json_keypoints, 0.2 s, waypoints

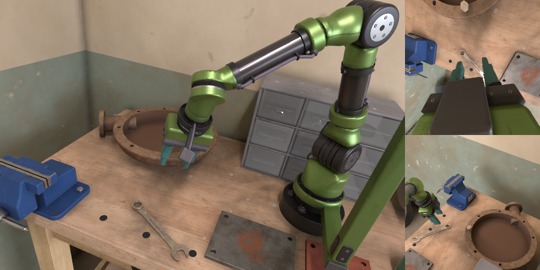R 358 181 177, 30 -21 -93, -86 -47 -18, 44. Camera 176 658 542, 22 -84 -50, -94 -33 13
{"arm": {"points": [321.6, 205.5, 288.9, 385.6, 196.1, 182.9, 330.4, 165.7, 171.6]}}

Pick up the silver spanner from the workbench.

{"arm": {"points": [294.2, 265.1, 235.3, 354.2, 267.6, 127.0, 321.5, 216.1, 124.9]}}
